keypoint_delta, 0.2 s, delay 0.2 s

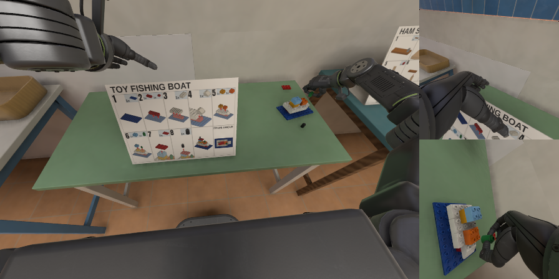R 474 433 548, 23 93 27, -75 0 66, 5, tips 15 26 90, 15 49 92, 5 38 53, -8 35 47, -18 35 42. L -166 169 340, 46 67 58, 79 -1 -61, 81, tips 13 10 103, 18 -89 104, 3 -89 105, -11 -90 102, -24 -88 86. Base. Camera 532, 0 83 56, 100 0 0

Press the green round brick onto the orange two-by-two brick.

R500501501499498504506498498t501508497i501492496m500500500r500500500l500500500 L500500500500500500500500500
